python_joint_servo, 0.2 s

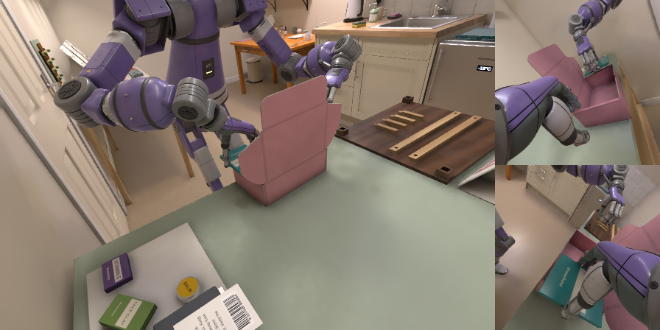R joints 60 57 -50 107 91 -66 -50, 417 -174 901, -1 -1 -100, 10 99 -1, 84, tips 15 0 126, 21 98 126, 4 99 126, -12 98 122. L joints 38 28 -6 101 80 -83 -56, 460 137 922, 9 -33 -94, -25 91 -34, 46, tips 15 -16 124, 21 -77 125, 4 -77 125, -13 -78 121. Torso joints 469. Base. Camera 906 -501 1261, -68 48 -56, 64 75 -14
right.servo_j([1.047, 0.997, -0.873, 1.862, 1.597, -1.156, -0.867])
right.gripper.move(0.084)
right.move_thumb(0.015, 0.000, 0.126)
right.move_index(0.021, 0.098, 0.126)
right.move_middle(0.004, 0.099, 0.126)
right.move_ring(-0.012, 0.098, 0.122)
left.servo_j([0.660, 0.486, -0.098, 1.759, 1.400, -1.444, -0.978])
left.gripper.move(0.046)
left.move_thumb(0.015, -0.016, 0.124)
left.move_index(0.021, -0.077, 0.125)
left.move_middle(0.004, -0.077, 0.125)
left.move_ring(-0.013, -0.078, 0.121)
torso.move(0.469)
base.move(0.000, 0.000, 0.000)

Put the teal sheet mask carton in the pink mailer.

right.servo_j([1.111, 0.853, -0.935, 1.846, 1.489, -1.162, -0.738])
right.gripper.move(0.069)
right.move_thumb(0.015, 0.028, 0.126)
right.move_index(0.020, 0.079, 0.128)
right.move_middle(0.004, 0.097, 0.127)
right.move_ring(-0.012, 0.092, 0.123)
left.servo_j([0.658, 0.486, -0.098, 1.756, 1.400, -1.443, -0.982])
left.move_thumb(0.015, -0.017, 0.125)
left.move_middle(0.004, -0.078, 0.125)
